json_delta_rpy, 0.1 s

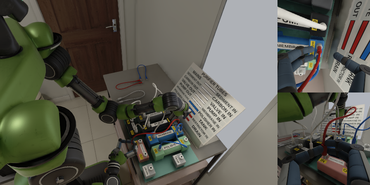R 344 -55 972, 89 44 8, 44 -90 9, 4, tips 0 -9 125, 12 11 131, -12 12 132. L 647 -43 979, 14 -1 -99, 99 4 14, 46, tips 0 32 133, 12 -31 134, -12 -31 134. Base. Camera 199 -462 1757, 28 66 -70, 92 -39 1

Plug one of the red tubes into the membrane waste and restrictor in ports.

{"right": {"position": {"x": 1.6, "y": 0.7, "z": -0.4}, "grip": 0.00}, "left": {"position": {"x": 0.4, "y": 3.4, "z": 3.2}, "grip": 0.63, "thumb": {"thumb_x": 0.0, "thumb_y": 1.0, "thumb_z": -0.9}, "index": {"index_x": 0.0, "index_y": -2.0, "index_z": -0.8}, "middle": {"middle_x": 0.0, "middle_y": -1.9, "middle_z": -0.7}}}
